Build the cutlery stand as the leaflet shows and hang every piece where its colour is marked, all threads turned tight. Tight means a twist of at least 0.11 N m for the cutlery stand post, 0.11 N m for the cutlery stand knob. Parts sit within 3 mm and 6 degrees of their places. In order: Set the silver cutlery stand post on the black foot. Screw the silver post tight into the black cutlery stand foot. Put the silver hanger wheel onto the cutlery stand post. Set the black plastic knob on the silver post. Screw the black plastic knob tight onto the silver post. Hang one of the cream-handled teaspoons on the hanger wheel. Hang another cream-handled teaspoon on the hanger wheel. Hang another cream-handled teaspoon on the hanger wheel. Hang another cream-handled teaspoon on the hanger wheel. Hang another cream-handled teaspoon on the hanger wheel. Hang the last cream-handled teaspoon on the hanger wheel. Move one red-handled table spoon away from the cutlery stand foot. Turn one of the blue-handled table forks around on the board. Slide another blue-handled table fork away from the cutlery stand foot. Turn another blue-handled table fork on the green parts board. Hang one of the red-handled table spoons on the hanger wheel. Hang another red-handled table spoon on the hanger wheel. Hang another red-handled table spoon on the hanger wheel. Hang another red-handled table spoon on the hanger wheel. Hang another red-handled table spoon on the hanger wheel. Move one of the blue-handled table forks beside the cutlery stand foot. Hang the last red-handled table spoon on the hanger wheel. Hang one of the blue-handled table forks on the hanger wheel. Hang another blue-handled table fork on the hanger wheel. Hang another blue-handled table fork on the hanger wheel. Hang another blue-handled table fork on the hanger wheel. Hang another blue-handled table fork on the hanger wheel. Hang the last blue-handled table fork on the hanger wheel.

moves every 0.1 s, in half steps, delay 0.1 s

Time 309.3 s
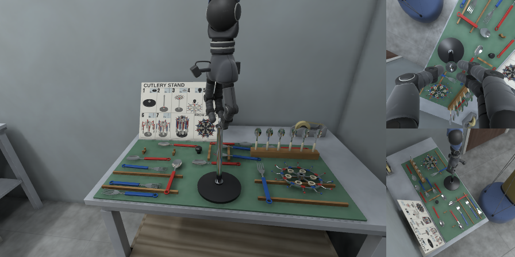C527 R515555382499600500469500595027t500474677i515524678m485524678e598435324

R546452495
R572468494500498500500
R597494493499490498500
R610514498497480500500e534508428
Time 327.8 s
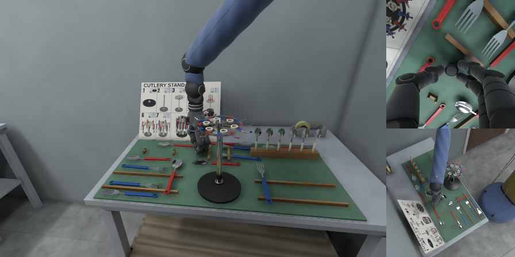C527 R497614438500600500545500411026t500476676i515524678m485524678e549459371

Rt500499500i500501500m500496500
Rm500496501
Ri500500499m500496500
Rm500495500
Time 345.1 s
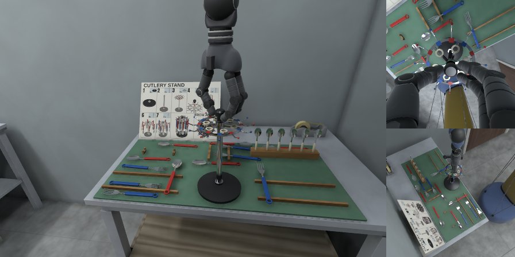C527 R514550381500600500583500444029t500474676i515525678m485525678e593415328

R499496496500404500500
R496496498500402500500
R499496498500404500500e497490500
R499498498500408500500e502500496
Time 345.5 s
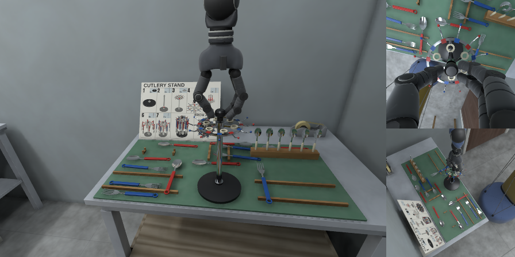C527 R514550381500600500599500512029t500474676i515525678m485525678e592413328

R499496498500422500500e512524489
R499498496500442500500t500505500i500496500m500495500
R499496498500470500500
hold
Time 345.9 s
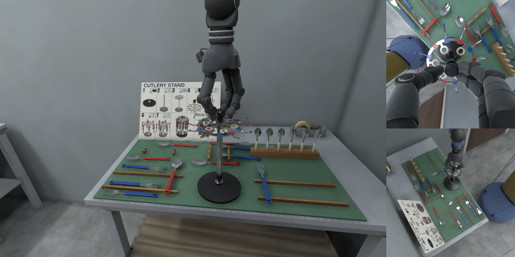C527 R514550381500600500576500565027t500475676i515525678m485524678e593415327

Rt500499500i500501500m500495500
R496498498t500499500m500495500
hold
Rt500502500i500499500m500499500
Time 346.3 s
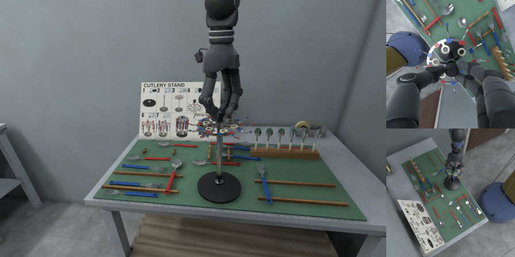C527 R514550381500600500574500568023t500476677i515524678m485518678e593415327

Rt500506498i500496499m500497498
hold
Rt500506498i500496499m500496498
Rt500506498i500495499m500495499
Rt500507497i500494498m500494498
hold
Rt500507498
hold
R496496498500510500500
R496494498500536500500
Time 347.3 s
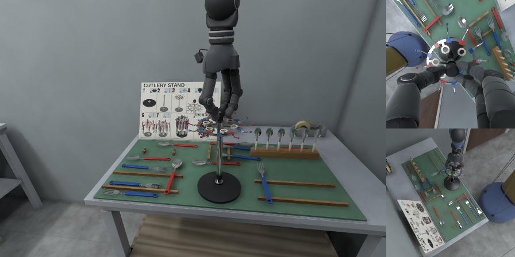C527 R514550381500600500574500568019t500478676i515522677m485517677e593415327

R496494498500562500500
R496494498500580500500t500508497i500493498m500494498
R497494500502590499500t500510497m500493498e503510498
R497496500502596499500t500511496i500492498m500492498
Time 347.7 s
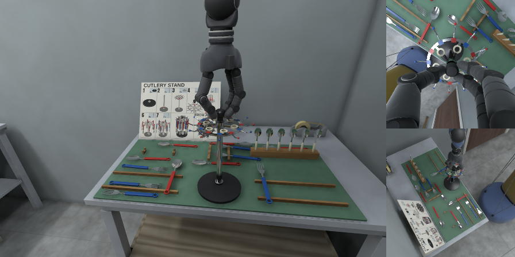C527 R514550381500600500595500532019t500478676i515522678m485517677e594417327

R496496498500598500500
R497494500500596500500i500492498e505512494
R499496498500596500500
R499496498502596499500e505510494
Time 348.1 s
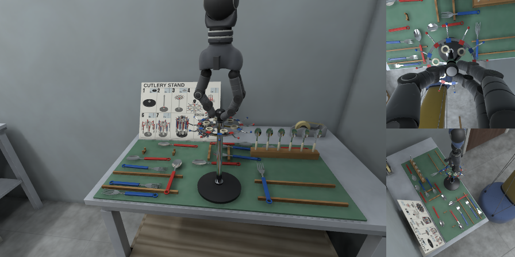C527 R514550381500600500592500461018t500478676i515522678m485516678e594419327

R499496498502596499500
R497496500500596500500
R497496500500598500500e505510496
R499496498500596500500
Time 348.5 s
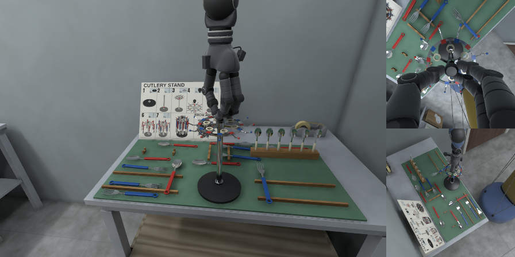C527 R514550382500600500543500410018t500478676i515522678m485516678e595422326

R499496498500596500500
R499496496502596499500e504510495
R499496496502596499500
R499496496500596500500
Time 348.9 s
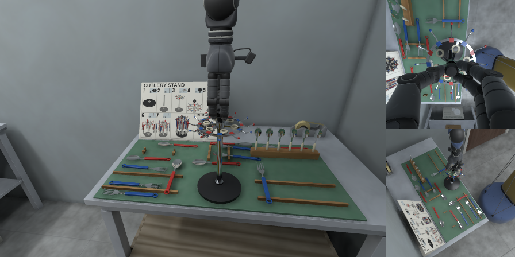C527 R514550382500600500472500404018t500478676i515522678m485516678e596423326

R500496497500598500500e504512495
R500496497500598500500
R498496497500596500500
R499496496500596500500e502508496
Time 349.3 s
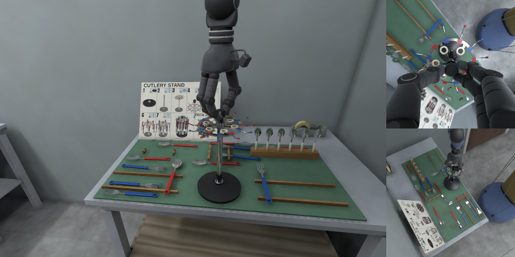C527 R514550382500600500415500448018t500478676i515522678m485516678e596426325

R499496496500596500500
R496496495500596500500
R496496495502596499500e502510496
R498496494502596499500
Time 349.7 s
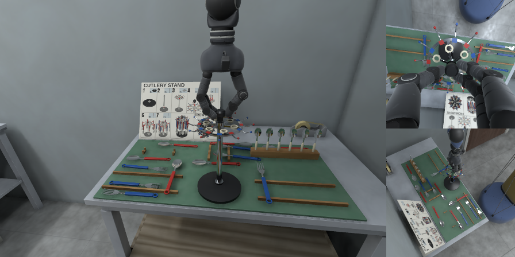C527 R515550382500600500401500517018t500478676i515522678m485516678e597428324

R495496494500596500500
R495496494498596501500e504510495
R496496495500598500500e504508495
R495496496500596500500
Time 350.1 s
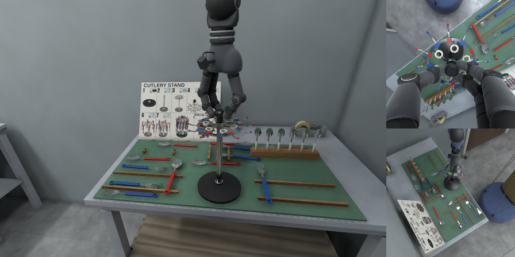C527 R515550382500600500438500578018t500478676i515522678m485516678e598429324

R494496495500596500500e504512495
R494496495500590500500e504508495
R494496495500576500500e504508495
R495496496500552500500e504508495
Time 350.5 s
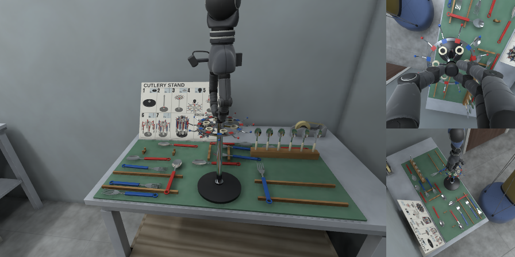C527 R515550381500600500504500600018t500478676i515522678m485516678e598431323

R496496498500522500500
hold
hold
Rt500509497i500493498m500495498
Rt500503499i500498499m500498499
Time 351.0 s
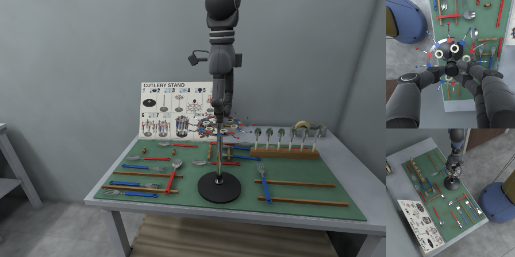C527 R515550381500600500527500596018t500478676i515522678m485517678e598432323

Rt500499500i500501500m500501500
Rt500498500i500502500m500502500
Rt500497500i500503500m500503500
R496496498t500497500i500503500m500503500
Rm500503500
Rt500499500i500499500
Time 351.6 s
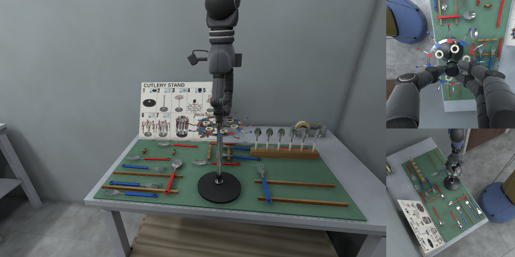C527 R515550381500600500527500596026t500474677i515526678m485520678e598432323

R498498497500496500500i500499500
R498498497500474500500
R499496498500448500500
R497496500500426500500m500499500e500492497
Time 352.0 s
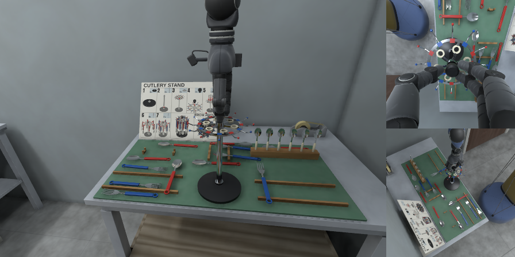C527 R515550381500600500513500599027t500474677i515525678m485522678e598432323

R497496500500410500500
R497498500499404498500
R498496501499406498500e498492504
R497498500500404500500
